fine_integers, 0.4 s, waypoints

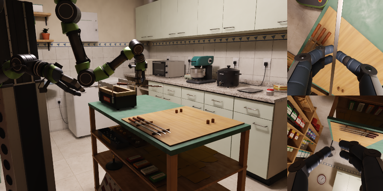R 439 -82 288, 53 60 -60, -84 41 -34, 15, tips 0 -17 145, 12 16 146, -12 16 147. L 392 473 229, 2 -12 -99, -8 99 -12, 1, tips 0 9 144, 12 -9 146, -12 -9 146. Base. Camera 1097 -708 440, -49 85 -20, 87 50 -2
43939,-8212,28788,-13309,17817,2197,1530,0,-1669,14497,1152,1576,14639,-1151,1568,14681,39176,47318,22861,-1214,31220,-1817,51,0,855,14408,1152,-896,14629,-1152,-916,14619,0,0,0

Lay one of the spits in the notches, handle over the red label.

43913,-8229,28795,-13301,17812,2191,1576,0,-1677,14494,1151,1539,14634,-1152,1557,14685,24028,56256,22834,-8951,29732,-1615,0,0,-1502,13055,1152,1297,13437,-1151,1278,13518,4,-2,-1
